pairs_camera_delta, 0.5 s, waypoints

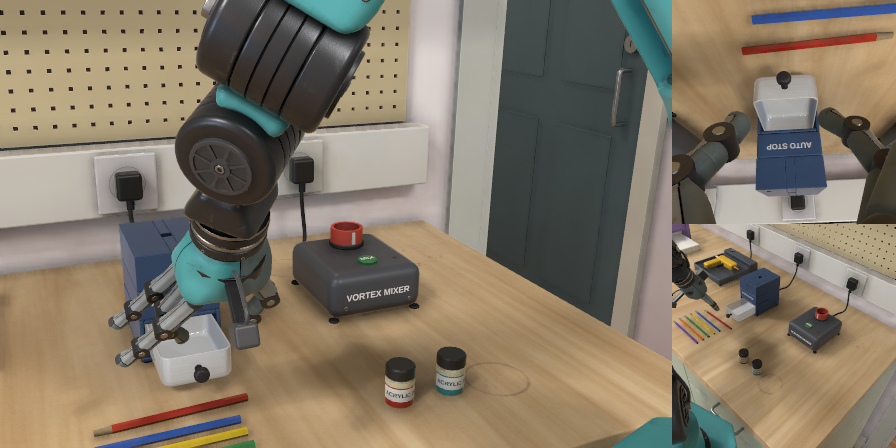R -111 92 655, -21 68 71, -92 11 -38, 41, tips 0 -28 122, 19 80 114, 0 27 123, -19 80 114. Camera 404, 1 -95 -31

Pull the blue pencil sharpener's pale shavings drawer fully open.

position x=+2 y=-6 z=-8 rotation rx=+0.0 ry=+0.1 rz=-0.1 grip=+9 thumb thumb_x=+0 thumb_y=-4 thumb_z=+0 index index_x=+0 index_y=+6 index_z=-5 middle middle_x=+0 middle_y=+5 middle_z=+0 ring ring_x=+0 ring_y=+6 ring_z=-5
